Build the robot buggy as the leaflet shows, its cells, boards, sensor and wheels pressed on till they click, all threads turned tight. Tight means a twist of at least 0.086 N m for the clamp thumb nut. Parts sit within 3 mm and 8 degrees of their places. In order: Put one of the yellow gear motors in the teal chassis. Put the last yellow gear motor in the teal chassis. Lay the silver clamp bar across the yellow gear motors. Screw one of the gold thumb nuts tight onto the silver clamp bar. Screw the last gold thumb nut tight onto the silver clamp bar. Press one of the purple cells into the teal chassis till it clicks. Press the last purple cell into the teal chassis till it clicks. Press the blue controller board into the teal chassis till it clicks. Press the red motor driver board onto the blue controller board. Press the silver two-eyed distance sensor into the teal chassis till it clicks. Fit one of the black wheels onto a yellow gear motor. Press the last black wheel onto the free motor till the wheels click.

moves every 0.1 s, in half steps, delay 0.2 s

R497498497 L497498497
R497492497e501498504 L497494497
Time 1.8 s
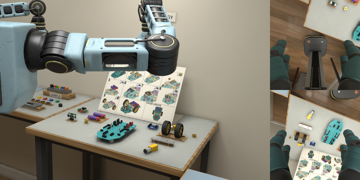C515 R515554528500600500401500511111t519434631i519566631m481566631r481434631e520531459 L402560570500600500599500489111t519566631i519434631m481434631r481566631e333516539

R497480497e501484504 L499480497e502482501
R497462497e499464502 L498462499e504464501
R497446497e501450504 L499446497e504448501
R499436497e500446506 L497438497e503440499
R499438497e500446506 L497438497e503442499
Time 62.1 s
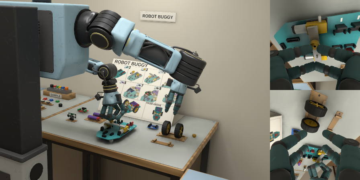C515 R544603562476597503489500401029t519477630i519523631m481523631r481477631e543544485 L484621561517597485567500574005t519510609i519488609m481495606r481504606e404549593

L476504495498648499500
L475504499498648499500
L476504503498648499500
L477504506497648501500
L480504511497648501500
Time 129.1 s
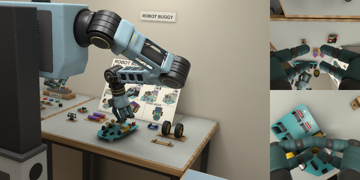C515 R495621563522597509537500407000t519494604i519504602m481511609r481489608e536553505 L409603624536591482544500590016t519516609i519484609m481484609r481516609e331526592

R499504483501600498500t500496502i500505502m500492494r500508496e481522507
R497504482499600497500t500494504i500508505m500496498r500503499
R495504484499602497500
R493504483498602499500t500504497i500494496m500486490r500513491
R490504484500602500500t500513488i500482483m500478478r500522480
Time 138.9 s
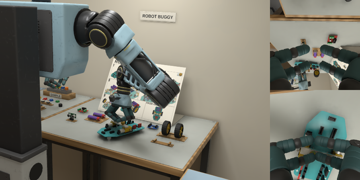C515 R488622556488597479414500551002t519490607i519508605m481508606r481492604e526567498 L409603624536591482544500590016t519516609i519484609m481484609r481516609e331526592

Rt500517483i500478475m500478474r500522477
Rt500512489i500484484m500483481r500517483
Rt500508492i500489490m500486486r500513488
Rt500505495i500492493m500490490r500509492
Rt500502497i500496496m500493494r500506495
R501498498t500501498i500498497m500496495r500503496
R501494498t500495501i500506502m500504500r500495501
R501492498t500488504i500515506m500514505r500486506
Rt500486505i500517507m500517506r500483507
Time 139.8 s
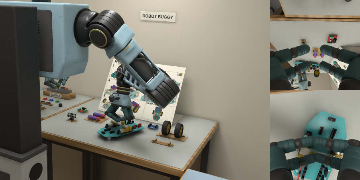C515 R488622556488597479414500551000t519493604i519504601m481505603r481495602e526567498 L409603624536591482544500590016t519516609i519484609m481484609r481516609e331526592

R503496497500486500500t500491504i500512506m500513506r500488506
R509496497500462500500t500497502i500505503m500505503r500495503
R518496497500428500500t500501500m500500501r500500501
R526494498500394500500t500503500i500499501m500498500r500502501
R531494501500370500500i500498501m500498500
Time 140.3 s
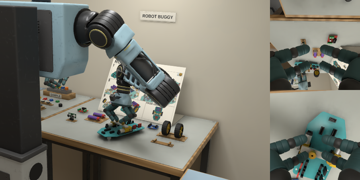C515 R488621556489597478410500544023t519480609i519519608m481520609r481480608e527567499 L409603624536591482544500590016t519516609i519484609m481484609r481516609e331526592

R532496504500358500500t500502500m500498500r500502500
R529498507500356500500t500502500i500498500m500498500r500502500
R524500510500354500500i500498500m500498500r500502500
R519500514500354500500r500502500
R514498517500354500500
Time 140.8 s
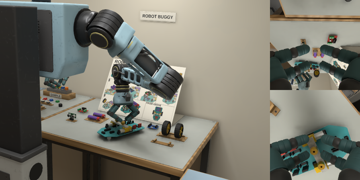C515 R494620557507597477405500469019t519483609i519518609m481518609r481482609e530561505 L409603624536591482544500590016t519516609i519484609m481484609r481516609e331526592

R509498518500354500500i500499500m500499500
R505498518500352500500r500501500
R500500519500352500500t500501500i500499500m500499500r500501500
R497500518500354500500m500499500
R490500518500354500500
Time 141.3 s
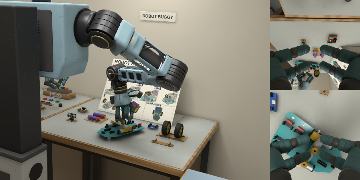C515 R498620561524597498490500400016t519484609i519516609m481516609r481484609e535554506 L409603624536591482544500590016t519516609i519484609m481484609r481516609e331526592

R487498515500354500500
R482500511502352501500
R481500509502352501500
R482502505502364501500e521460488
R483504501500386500500
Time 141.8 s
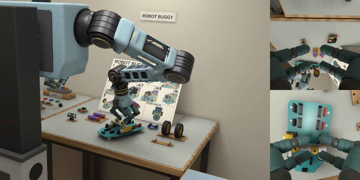C515 R495620566514597519582499442014t519485609i519515609m481515609r481485609e540547503 L409603624536591482544500590016t519516609i519484609m481484609r481516609e331526592

R488504498499418502500
R494502498499454502500
hold
R501500498502494501500
hold
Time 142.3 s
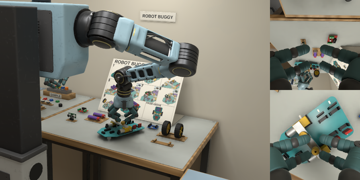C515 R492621567497597523599500514014t519485609i519515609m481515609r481485609e543541501 L409603624536591482544500590016t519516609i519484609m481484609r481516609e331526592

hold
R499498497500500500500
Rt500505500i500495500m500495500r500505500
R500498500500502500500
R500500500500506500500t500505500i500495500m500495500r500505500
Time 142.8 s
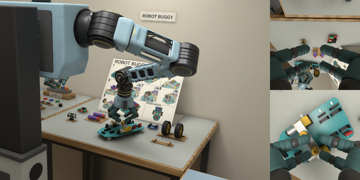C515 R492621567496597524599500516014t519485609i519515609m481515609r481485609e543541501 L409603624536591482544500590016t519516609i519484609m481484609r481516609e331526592

R500500500500508500500t500505500i500495500m500495500r500505500
R500500500500508500500t500505500i500495500m500499500r500502500
R500500500500510500500t500505500i500495500m500500499r500499500
R503502499500510500500t500501498i500498498m500496497r500503498
Rt500506494i500490491m500487490r500512491
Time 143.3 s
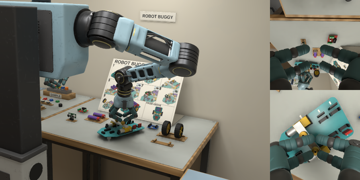C515 R492621567497597524599500512000t519493609i519508609m481512610r481489610e543541501 L409603624536591482544500590016t519516609i519484609m481484609r481516609e331526592

R501500498500504500500t500504495i500493493m500490493r500509493
R501500498500504500500t500501499i500499498m500495497r500505497
Rt500499500i500501500m500496498r500503498
R501500498500504500500i500501500
R501500498500506500500t500499500
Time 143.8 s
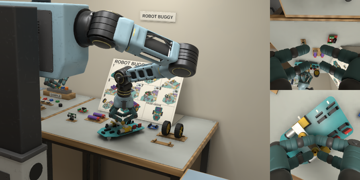C515 R492621567498597524600500508000t519494607i519506607m481511609r481489609e543541501 L409603624536591482544500590016t519516609i519484609m481484609r481516609e331526592

R503502499500520500500
R505504497500538500500t500507495i500489492m500486490r500514490
R509506497500562500500t500513488i500481481m500478478r500522478
R512506495501580498500t500515486i500480478m500476473r500524474
R513506493501592498500t500510490i500485484m500478478r500522478
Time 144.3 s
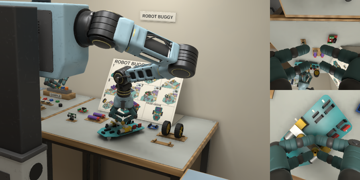C515 R493621567501597524600500494000t519494607i519505606m481511609r481489609e542542502 L409603624536591482544500590016t519516609i519484609m481484609r481516609e331526592

R496500499500476500500t500507494i500489489m500481483r500519483
Rt500504496i500493493m500484487r500515488
Rt500500499i500498497m500488492r500511492
Rt500497501i500502500m500493496r500507496
R501500498502494501500t500495502i500506502m500497498r500503498
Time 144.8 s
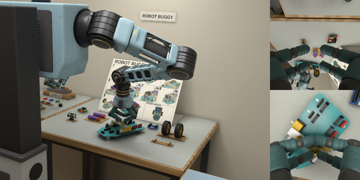C515 R493621567504597522599500484000t519494606i519505606m481511609r481489609e542544502 L409603624536591482544500590016t519516609i519484609m481484609r481516609e331526592

hold
R501500498502506501500t500502499i500498499m500492495r500508495
R503504497500520500500t500510492i500486488m500482484r500518484
R505504497500532500500t500516484i500479476m500475472r500525472
R505506497500538500500t500513486i500481478m500475470r500525470
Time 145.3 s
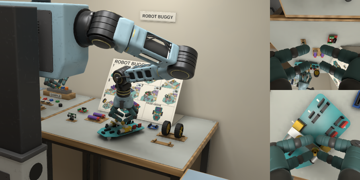C515 R493621567503597523599500487003t519490608i519509607m481511609r481489609e542543502 L409603624536591482544500590016t519516609i519484609m481484609r481516609e331526592

R505508497500534500500t500509492i500486486m500476475r500524475
R505508497500524500500t500506495i500490491m500479480r500521480
R503508497t500503497i500494494m500482484r500518484
Rt500501499i500498498m500486489r500514489
Rt500498501i500502501m500490493r500510493
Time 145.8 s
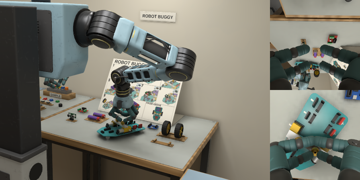C515 R494621567508597522594500466000t519494604i519504603m481511609r481489609e541545502 L409603624536591482544500590016t519516609i519484609m481484609r481516609e331526592

Rt500495503i500506504m500494497r500505497
Rt500494504i500508505m500497499r500503499
R501506498502496501500t500493503i500509504m500499499r500501499
R499506497502490501500t500493502i500509503m500502500r500498500
Rt500493501i500508502m500505500r500495500
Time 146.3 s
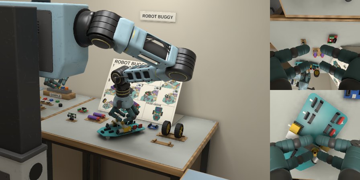C515 R494621567508597521594500465005t519489607i519510607m481511609r481489609e541545502 L409603624536591482544500590016t519516609i519484609m481484609r481516609e331526592

Rr500495501
R501500498t500498501i500502501m500506502r500494502
R501492498
R501482498t500501500i500499500m500501501r500499501
R501472498t500502500
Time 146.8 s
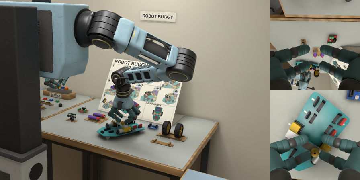C515 R494622567507597522595501469021t519481609i519519609m481516609r481484609e541545502 L409603624536591482544500590016t519516609i519484609m481484609r481516609e331526592

R501458498i500499500r500501500
R501448498i500499500
R499444497
R499450497i500499500
R501466498t500501500i500499500
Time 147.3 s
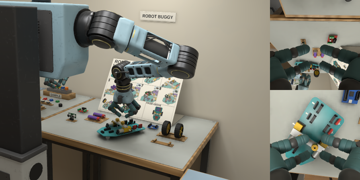C515 R494614567507597523595501469018t519483609i519517609m481516609r481484609e542543501 L409603624536591482544500590016t519516609i519484609m481484609r481516609e331526592

hold
hold
hold
hold
Rt500498503i500501503m500502503r500498503
Rt500488513i500512513m500512513r500488513
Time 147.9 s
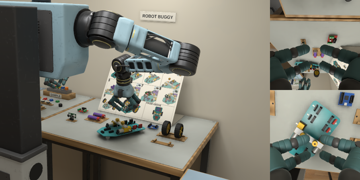C515 R494609567507597522595501469016t519484609i519516609m481516609r481484609e543540501 L409603624536591482544500590016t519516609i519484609m481484609r481516609e331526592

Rt500472521i500530522m500530522r500470522
Rt500461519i500543520m500542519r500458519
Rt500462509i500538511m500538510r500462510
Ri500526502m500526502r500474502
hold
Rr500495499
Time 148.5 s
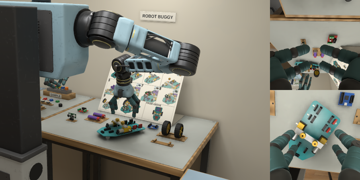C515 R494609567507597522595501469093t519445632i519554633m481553632r481446632e543540501 L409603624536591482544500590016t519516609i519484609m481484609r481516609e331526592

hold
R495490503498502499500t500512500i500488500m500488500r500512500
R484476510496508501500e495494530
R466468529491524503500t500511500r500511500e481502563
R445470550485546508500t500510499i500491499m500491499r500510499e460512596
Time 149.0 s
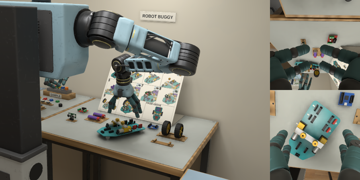C515 R494609567507597522595501469111t518436631i519564632m481564632r481436631e543540501 L409603624536591482544500590016t519516609i519484609m481484609r481516609e331526592

R426478565479564512500t500511499i500490499m500490499r500510499
R420484570476574516500t500511500i500489500m500489500r500511500
R421490568477580520500t500512500i500489500m500489500r500512500
R424494562478582523500t500513500i500488500m500488500r500512500
R429498560482582526500t500512500i500489500m500489500r500512500
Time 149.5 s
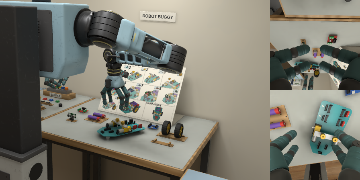C515 R482604578505600507576501436072t519457631i519546631m481546631r481455631e535543519 L409603624536591482544500590016t519516609i519484609m481484609r481516609e331526592

R432498557485582527500t500512500i500488500m500488500r500512500
R434500557489582528500t500507500i500488500m500488500r500512500
R434504557492582531500t500505500i500489500m500489500r500505500
R434514557496582532500t500504500i500495500m500495500r500506500
R435528555501582532500i500495499m500495499r500506499
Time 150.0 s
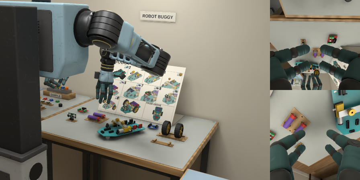C515 R466603591487599496527500404040t519473631i519529631m481529631r481472631e522549532 L409603624536591482544500590016t519516609i519484609m481484609r481516609e331526592

R443546549503578530500t500514496i500481493m500481493r500522493
R455566538506572527500t500504499i500492498m500492498r500507498
R469574526509562524500t500498501i500502501m500502501r500497501
R483570514509546518500t500493502
R492554504507530511500
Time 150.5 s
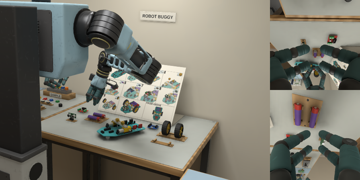C515 R454612602467594509472499404016t519483629i519515628m481515628r481485628e514556533 L409603624536591482544500590016t519516609i519484609m481484609r481516609e331526592

R501532498
hold
hold
hold
hold
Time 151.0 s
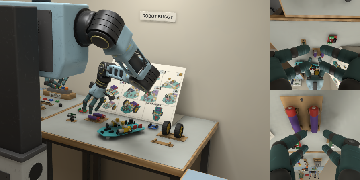C515 R452620604463591518456500410030t519477631i519523631m481523631r481477631e512562529 L409603624536591482544500590016t519516609i519484609m481484609r481516609e331526592

hold
hold
hold
R503498499
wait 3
R501510496
R504520495
R504532495
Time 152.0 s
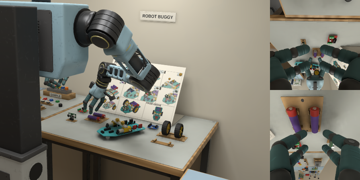C515 R452620604463591518456500410030t519477631i519523631m481523631r481477631e512562529 L409603624536591482544500590016t519516609i519484609m481484609r481516609e331526592

R503534497
R501530498
R501524498
hold
hold
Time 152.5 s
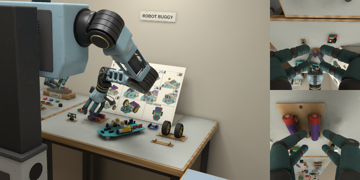C515 R453626604463591518456500410030t519477631i519523631m481523631r481477631e511564528 L409603624536591482544500590016t519516609i519484609m481484609r481516609e331526592

hold
hold
Rt500506500i500494500m500494500r500506500
Rt500512500i500488500m500488500r500512500
Rt500505500i500495500m500495500r500505500
Rt500508497i500487495m500487495r500513495
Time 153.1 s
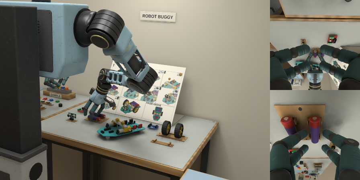C515 R453628604463591518456500410026t519479631i519521631m481521631r481479631e510564528 L409603624536591482544500590016t519516609i519484609m481484609r481516609e331526592

Rt500517492i500474487m500474487r500526487
Rt500526485i500462475m500463475r500537475
Rt500526485i500462474m500469478r500531478
R501488496r500528480
R501476496t500524487m500472480
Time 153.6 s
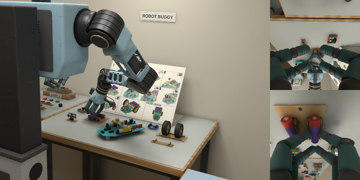C515 R453628604463591518456500410010t519487629i519513630m481505627r481495627e510564528 L409603624536591482544500590016t519516609i519484609m481484609r481516609e331526592

R506456494502504501500
R519442487500508500500
R549438469500516500500
R582444450500524500500
R608462435499532502500
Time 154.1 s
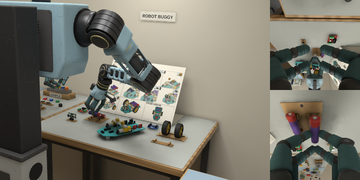C515 R454622603464591519454500411009t518488629i519513630m481505627r481495627e513563527 L409603624536591482544500590016t519516609i519484609m481484609r481516609e331526592

R621478426499538502500
R626492424499540502500
R626498424500540500500
R619504426498536499500
R609508433498532499500
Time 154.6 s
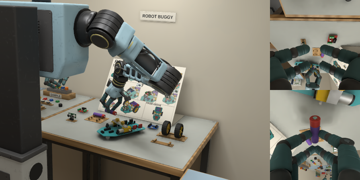C515 R477614590469591528433500426009t518488629i519513630m481505627r481495627e529560510 L409603624536591482544500590016t519516609i519484609m481484609r481516609e331526592

R590512444498524499500
R569516459498516499500
R542514473
hold
hold
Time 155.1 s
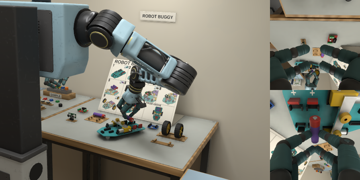C515 R497617578475591533420500439009t518488629i519513630m481505627r481495627e538554491 L409603624536591482544500590016t519516609i519484609m481484609r481516609e331526592

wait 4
R498498499
hold
hold
hold
R499506497504500501500
